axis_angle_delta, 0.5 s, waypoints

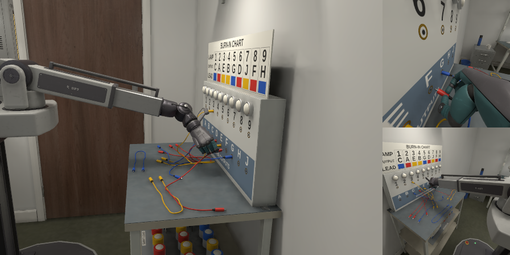R 801 -193 91, 57 -3 -82, -5 -100 1, 0, tips 20 38 104, 20 57 103, 7 32 70, -8 29 64, -17 31 57. Base. Camera 398 -1246 469, 26 94 -23, 97 -26 2

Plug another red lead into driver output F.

position: 0.1 -0.1 0.0; thumb: 0.1 1.0 -0.7; index: 0.1 -0.6 -0.3; middle: 0.0 0.0 0.0; ring: 0.0 0.0 -0.2; little: 0.1 0.0 0.1
base: 0.0 0.0 0.0
